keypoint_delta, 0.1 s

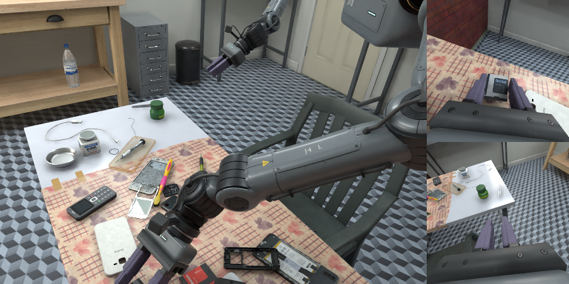R 21 459 1148, -76 57 -32, -39 0 92, 20. L -112 541 325, -57 62 -55, -69 0 72, 48. Base. Camera 579, 3 56 83, 100 -5 0

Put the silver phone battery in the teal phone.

R500500500 L513485514502501501487501510 B500500500
